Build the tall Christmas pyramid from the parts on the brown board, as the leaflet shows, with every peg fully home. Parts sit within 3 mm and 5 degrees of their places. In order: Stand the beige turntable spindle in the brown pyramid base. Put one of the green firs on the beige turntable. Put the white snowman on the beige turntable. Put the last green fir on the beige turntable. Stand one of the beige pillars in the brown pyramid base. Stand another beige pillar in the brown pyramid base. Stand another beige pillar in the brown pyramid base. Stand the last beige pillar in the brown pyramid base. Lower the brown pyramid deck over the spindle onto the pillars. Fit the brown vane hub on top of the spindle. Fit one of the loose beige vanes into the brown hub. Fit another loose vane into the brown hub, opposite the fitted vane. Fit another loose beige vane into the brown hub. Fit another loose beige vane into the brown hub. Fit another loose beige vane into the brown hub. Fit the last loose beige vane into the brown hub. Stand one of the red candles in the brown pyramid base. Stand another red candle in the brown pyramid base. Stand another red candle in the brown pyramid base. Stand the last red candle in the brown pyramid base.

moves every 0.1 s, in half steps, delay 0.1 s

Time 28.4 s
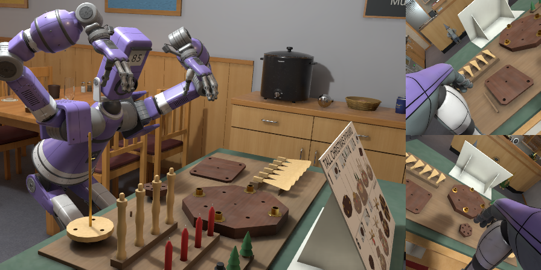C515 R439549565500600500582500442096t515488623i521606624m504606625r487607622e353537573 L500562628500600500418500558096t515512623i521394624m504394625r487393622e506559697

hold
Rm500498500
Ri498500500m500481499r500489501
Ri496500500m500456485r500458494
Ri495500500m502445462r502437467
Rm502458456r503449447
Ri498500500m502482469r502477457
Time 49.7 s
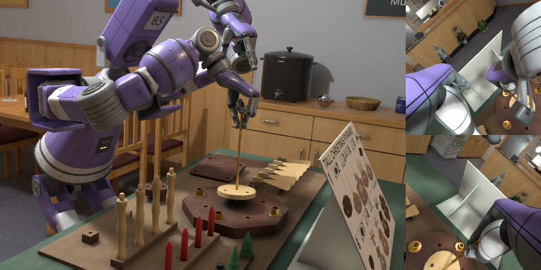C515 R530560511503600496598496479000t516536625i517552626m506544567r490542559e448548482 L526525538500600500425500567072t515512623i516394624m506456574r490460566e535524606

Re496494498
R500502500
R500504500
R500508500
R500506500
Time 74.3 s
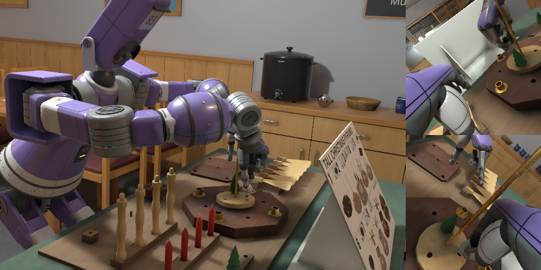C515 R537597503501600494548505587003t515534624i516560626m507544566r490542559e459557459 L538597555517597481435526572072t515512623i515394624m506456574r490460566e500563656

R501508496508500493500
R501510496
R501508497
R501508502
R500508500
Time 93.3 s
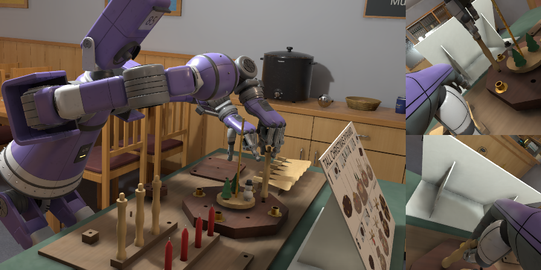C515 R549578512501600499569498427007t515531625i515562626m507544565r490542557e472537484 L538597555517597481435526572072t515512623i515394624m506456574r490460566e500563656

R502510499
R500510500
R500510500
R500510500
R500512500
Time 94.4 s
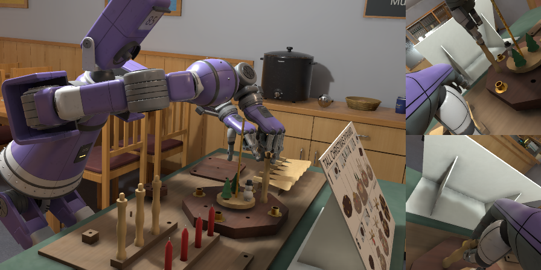C515 R549582512501600499569498427007t515531625i515562626m507544565r490542557e472539483 L538597555517597481435526572072t515512623i515394624m506456574r490460566e500563656

Rt500498500i500502500
R500500500t500498500i500502500
Rt500497500i499503500
Rt501493500i500507500m500499503r500499503
Rt501494499i500506499m500498504r500499505
Rt500496499m499499507r500499506
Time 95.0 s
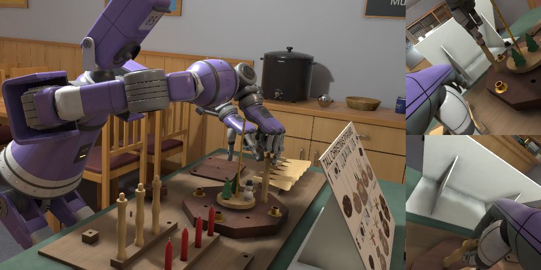C515 R549583512501600499569498427014t515526625i515567626m507544565r490542558e472539483 L538597555517597481435526572072t515512623i515394624m506456574r490460566e500563656

Rt500499500i500501500m499500506r500499505
Rr500499504
Ri500499500
Rm500501502
hold
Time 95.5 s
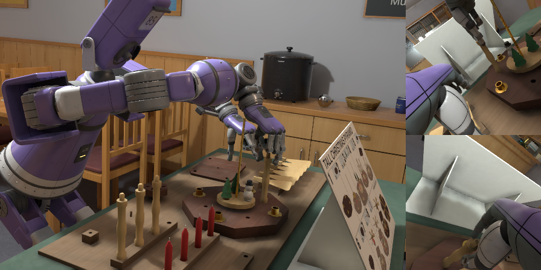C515 R549583512501600499569498427019t515523625i515571625m506543573r490540566e472539483 L538597555517597481435526572072t515512623i515394624m506456574r490460566e500563656

R500490500
R500476500
R499462498
R499456492500496500500
R499462473501492502500
R497478442499490504500e477486464
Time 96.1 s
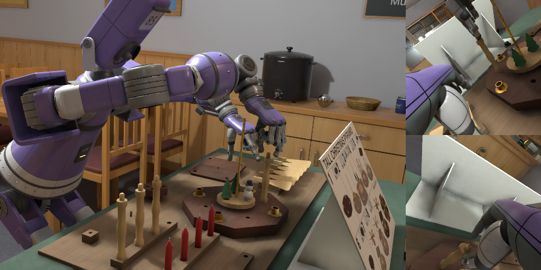C515 R549576512501600499569498428019t515523625i515570625m506544574r490540566e472536484 L538597555517597481435526572072t515512623i515394624m506456574r490460566e500563656

R486494416500488506500
R470502400501486508500
R450506397503488508500
R433506403502488506500e428506408
R417502414501490504500e414500411
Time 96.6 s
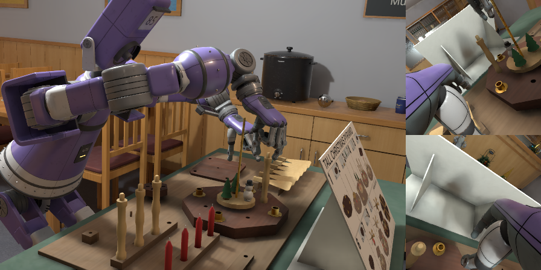C515 R543574491496600499577503436019t515523625i515570625m506544574r490540566e462536468 L538597555517597481435526572072t515512623i515394624m506456574r490460566e500563656

R408494428501490502500
R397490436501490502500
R393486448500488500500
R388484456501488497500
R385484466501490497500
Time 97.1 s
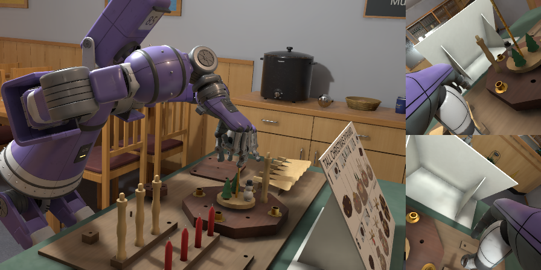C515 R519572472495600499583503444019t515523625i515570625m506544574r490540566e438538447 L538597555517597481435526572072t515512623i515394624m506456574r490460566e500563656

R383486475501490497500e386512463
R386490482501488497500e385516472
R397500489501490497500e392518482
R416516495501492497500
R442526499502494499500
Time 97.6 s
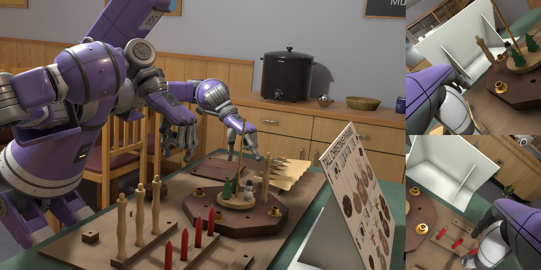C515 R490570466500600499588500452019t515523625i515570625m506544574r490540566e407542437 L538597555517597481435526572072t515512623i515394624m506456574r490460566e500563656

R472530499
R491524499
R498514501
hold
hold
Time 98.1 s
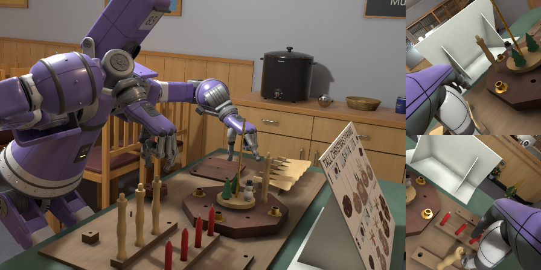C515 R482576466500600500589500455019t515523625i515570625m506544574r490540566e398547436 L538597555517597481435526572072t515512623i515394624m506456574r490460566e500563656

hold
R501512502500498500500
R501526502
R500536500
R500538500
R500534500
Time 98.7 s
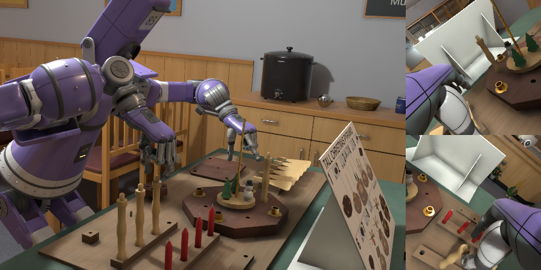C515 R482580466500600500589500455019t515523625i515570625m506544574r490540566e397548436 L538597555517597481435526572072t515512623i515394624m506456574r490460566e500563656

R498526501
R500514500
hold
hold
hold
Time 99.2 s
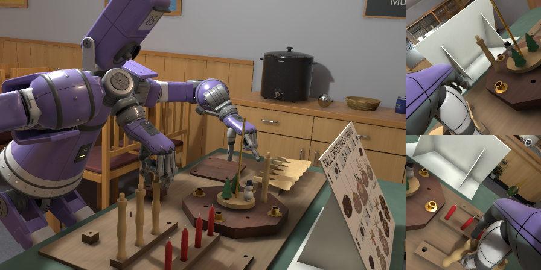C515 R482586466500600500589500455019t515523625i515570625m506544574r490540566e397550436 L538597555517597481435526572072t515512623i515394624m506456574r490460566e500563656

Rt500506500i500495500
hold
Rt500506500i500495500
Rt500506500i500495500
Rt500505500i500495500
Rt500506500i500495500
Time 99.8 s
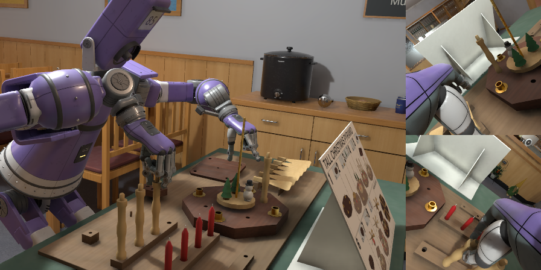C515 R482586466500600500589500455009t515530625i515565626m506544574r490540566e397550436 L538597555517597481435526572072t515512623i515394624m506456574r490460566e500563656

Rt500504499i500496499
Rt500508497i501492497m500500497r500501498
R500494500r500500497
R500480500t501510497i502490497m500500497
R501462502i501491498m500500497r500500497
R501450504m500500497r500500497
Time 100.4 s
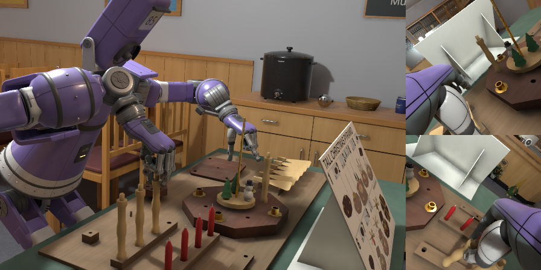C515 R482584466500600500589500455007t515531624i515563625m506544572r490540563e397550436 L538597555517597481435526572072t515512623i515394624m506456574r490460566e500563656

R512442517
R528438539m500500497r500501497e557456506
R545444563e582446512
R556454578e601444522
R562468587m500500497r500501498e611450534
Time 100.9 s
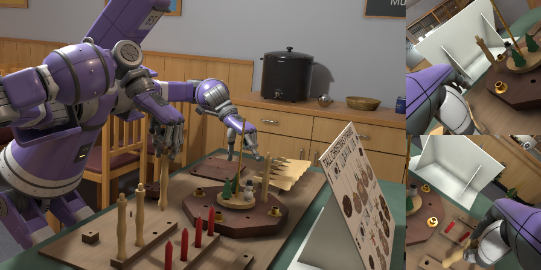C515 R487570474500600500589500455007t515531624i515563626m506544567r490541559e408541437 L538597555517597481435526572072t515512623i515394624m506456574r490460566e500563656

R566474594e612454542
R569484595e609458551
R569490595
R567496595
R567502597
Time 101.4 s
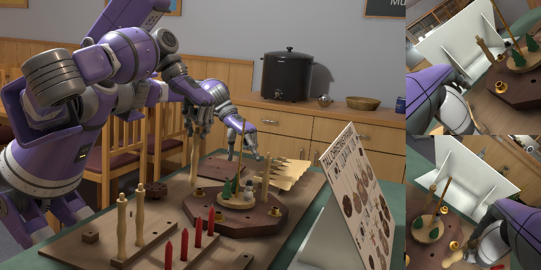C515 R504564497500600500589500455007t515532624i515563626m506544565r490542557e436529449 L538597555517597481435526572072t515512623i515394624m506456574r490460566e500563656

R566510592e582484573
R565520590e577490577
R556532576e562502563
R541546558
R524550532
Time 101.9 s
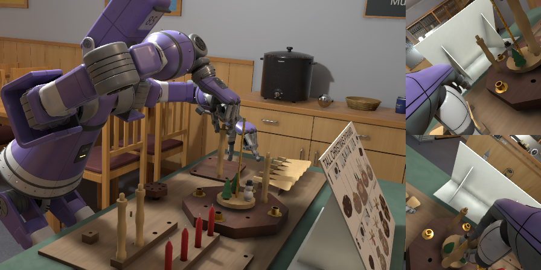C515 R520568521499600500589500455007t515532624i515563626m506544565r490542557e458526468 L538597555517597481435526572072t515512623i515394624m506456574r490460566e500563656

R511544513
R501526504
R498512501
hold
hold
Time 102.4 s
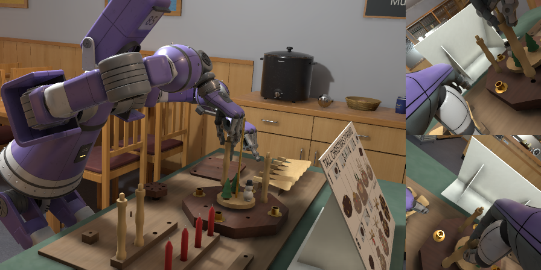C515 R523577525500600500589500455007t515532624i515563626m506544565r490542557e462531471 L538597555517597481435526572072t515512623i515394624m506456574r490460566e500563656

hold
R500502500
R500504500
R500508500499502498500
R498508501499502496500
R499508503
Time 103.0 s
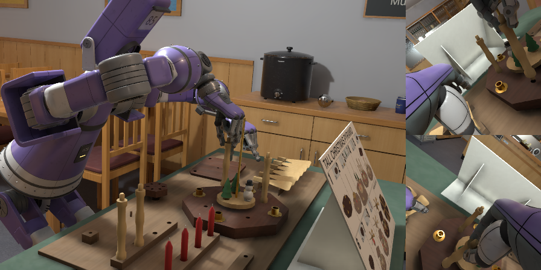C515 R524577525501600500589499455007t515532624i515563626m506544565r490542557e462531471 L538597555517597481435526572072t515512623i515394624m506456574r490460566e500563656

R500510500
R500510500
R500510500
R500510500
R500512500
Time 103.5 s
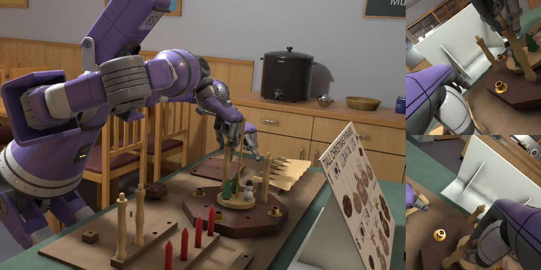C515 R523580525502600499589498454007t515532624i515563626m506544565r490542557e463532471 L538597555517597481435526572072t515512623i515394624m506456574r490460566e500563656

R500510500
R500510500
R500508500
hold
hold
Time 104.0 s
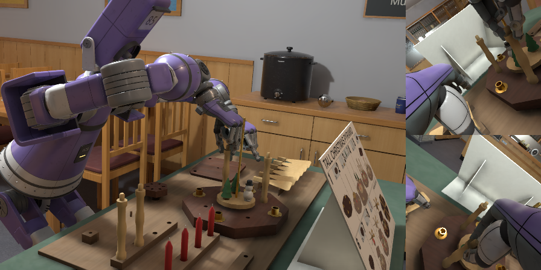C515 R523582525502600499589498455007t515532624i515563626m506544565r490542557e463534470 L538597555517597481435526572072t515512623i515394624m506456574r490460566e500563656

Rt501507498i501493498
Rt500502500i500498500
Rt500499500i500501500
Rt500499500i500501500
Rt500498500i500502500
Rt500498500i500502500
Rt500494500i500505500m500500502r500500501
Rt500494500i500505500r500499505
Rm500497504
Rm500497505r500499506
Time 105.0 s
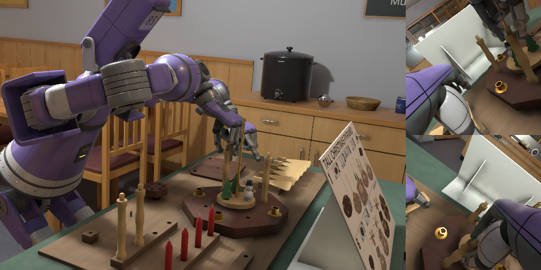C515 R523583525502600499589498455018t515524625i515569626m506544566r490541560e463534470 L538597555517597481435526572072t515512623i515394624m506456574r490460566e500563656

Rm500500506r500499505
Rm500502505
Rm500501502
Rm500501502
R500496500
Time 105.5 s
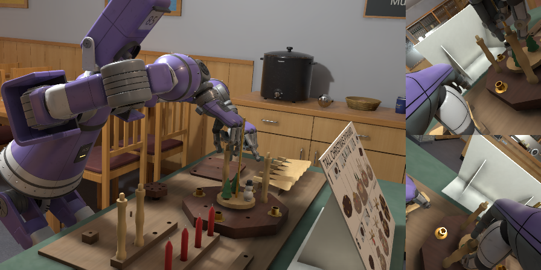C515 R523583525502600499589498455019t515523625i515571626m507543573r490540566e463534470 L538597555517597481435526572072t515512623i515394624m506456574r490460566e500563656

R500482500
R497464499
R492446490500504500500e485468501
R484436478500508500500e477462493
R466438450500514500500e460468471
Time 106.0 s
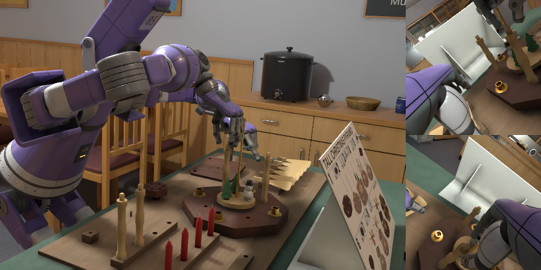C515 R522574524502600499588498453019t515523625i515571626m507544574r490540566e462530470 L538597555517597481435526572072t515512623i515394624m506456574r490460566e500563656

R447448421501518502500e443478450
R436462401501520502500e427488434
R433474398501520502500e421498432
R430484395499518503500e415506432
R429490391499518503500e407514433
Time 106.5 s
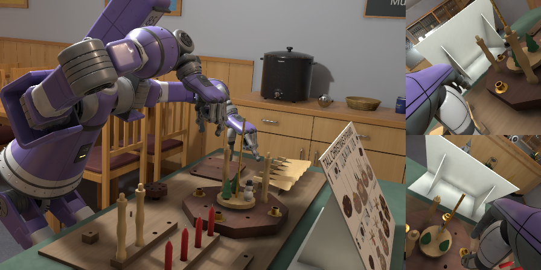C515 R508563502502600500580499439019t515523625i515571626m507544574r490540566e447525458 L538597555517597481435526572072t515512623i515394624m506456574r490460566e500563656

R429496391501518502500e406522442
R430500395501518502500e404526449
R430504395499518503500e401532454
R429510393499520503500e400538461
R431518393501520502500e398544468
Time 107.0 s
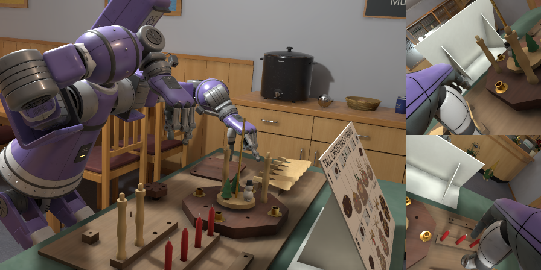C515 R490563475501600500569499428019t515523625i515571626m507544574r490540566e422531443 L538597555517597481435526572072t515512623i515394624m506456574r490460566e500563656

R436526399500520500500e403546476
R445538415498518501500
R458546438499516503500
R475546464501512502500
R490538482
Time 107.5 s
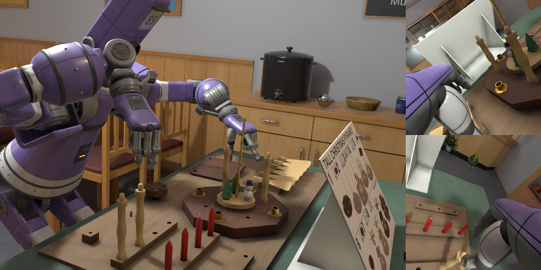C515 R475572453500600500557500418019t515523625i515571626m507544574r490540566e399543437 L538597555517597481435526572072t515512623i515394624m506456574r490460566e500563656

R498522494
R500508500
hold
hold
R501512502498502501500
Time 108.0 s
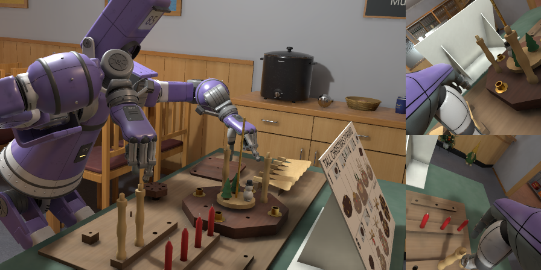C515 R475576452500600500555500417019t515523625i515571626m507544574r490540566e396546437 L538597555517597481435526572072t515512623i515394624m506456574r490460566e500563656

R501526502
R501536502
R500538500
R498534501
R498526501
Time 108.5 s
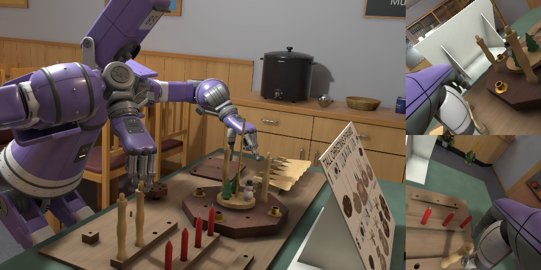C515 R475583452500600500555500416019t515523625i515571626m507544574r490540566e396548436 L538597555517597481435526572072t515512623i515394624m506456574r490460566e500563656

R500514500
hold
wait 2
Rt500506500i500493500
hold
Rt500506500i500493500
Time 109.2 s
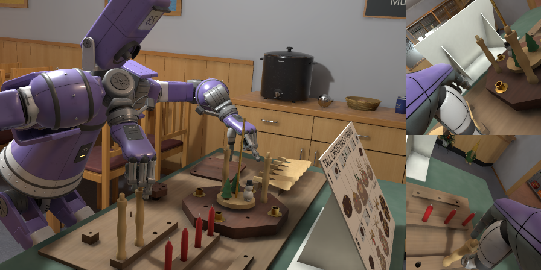C515 R475586452500600500555500416018t515524625i515569626m507544574r490540566e396549436 L538597555517597481435526572072t515512623i515394624m506456574r490460566e500563656

Rt500506500i500492500
Rt500505500i501493500
Rt500502499i500496499
Rt501507498i501492497m500500498r500500499
Rt501509497i501492497m500500497r500500497
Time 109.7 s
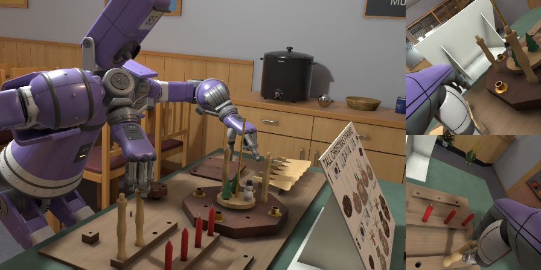C515 R475586452500600500555500416009t515529625i515562627m507544574r490540566e396549436 L538597555517597481435526572072t515512623i515394624m506456574r490460566e500563656

R500492500t501511497i501491497
R500476500t501510498m500500497r500500497
R503460503m500500497r500500497
R507454508500496500500e514476504
R523454524498488501500m500500497r500500497e528470503
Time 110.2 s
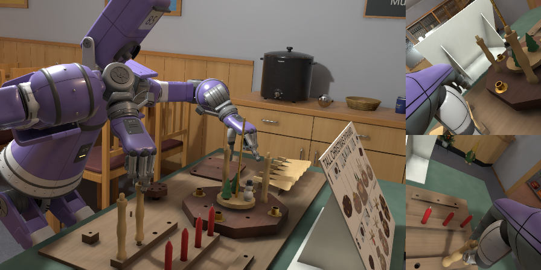C515 R475582453500600500555500416008t515530625i515561626m507544570r490540562e397548436 L538597555517597481435526572072t515512623i515394624m506456574r490460566e500563656

R547460543499476503500e553466505
R571468560499470504500m500500497r500501498e582464510
R592474570499470504500e601462516
R603482570499478503500e613464527
R608488567m500500498r500501499e616468536
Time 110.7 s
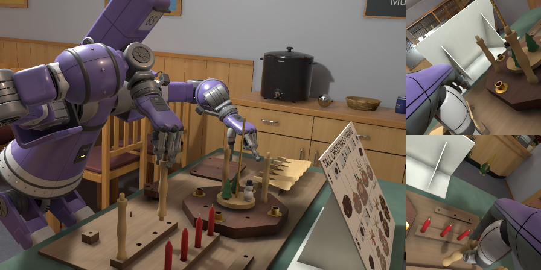C515 R488572464497600498570501428008t515530625i515561626m507544566r490541558e413539438 L538597555517597481435526572072t515512623i515394624m506456574r490460566e500563656

R613492563500500500500e620474547
R615494558501508497500e615476558
R614502549501518496500
R612504544500526494500
R601512535500528494500
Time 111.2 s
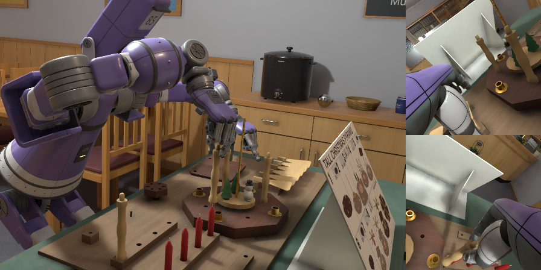C515 R517570480497600499569501427008t515530625i515561626m507544564r490542558e443532452 L538597555517597481435526572072t515512623i515394624m506456574r490460566e500563656

R586520528502526495500
R558526514501518496500
R529532505501510496500
R510526499
hold
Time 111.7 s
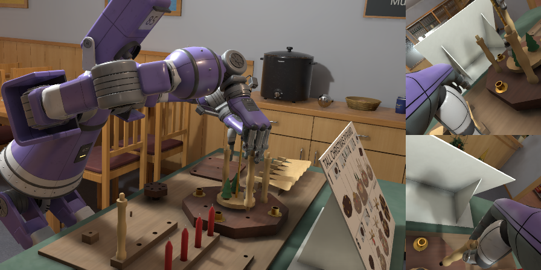C515 R536575486499600500555500416008t515530625i515561626m507544564r490542557e460534465 L539597555517597481435526572072t515512623i515394624m506456574r490460566e500563656

hold
hold
hold
R500502500
R501506497501500502500
R501508497
